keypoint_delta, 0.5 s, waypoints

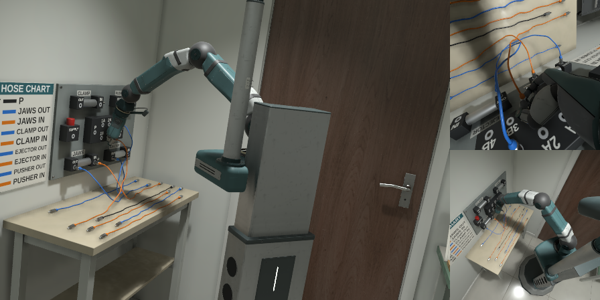R -425 364 1894, -28 60 75, -24 71 -66, 0, tips 17 34 106, 18 57 108, 6 37 72. Base. Camera 602, 3 18 98, 99 -15 0

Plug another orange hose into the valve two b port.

R495501501501499501501499501t501514492i503487491m500500500 B500500500
